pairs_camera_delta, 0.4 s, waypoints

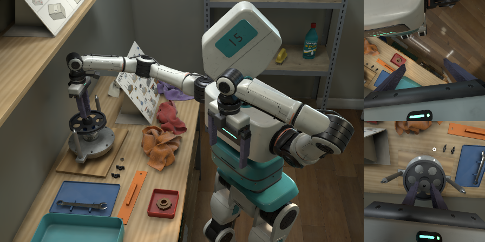R -431 -39 1891, 4 79 61, -22 60 -77, 39. L 143 97 1319, 4 79 61, 60 47 -65, 128. Base. Camera 1330, -4 -79 -61

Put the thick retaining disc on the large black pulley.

R: position x=+0 y=+12 z=+9 rotation rx=+0.0 ry=+0.1 rz=+0.0 grip=-9 | L: position x=+0 y=+0 z=+0 | base forward=+0 left=+0 turn_left=+0.0
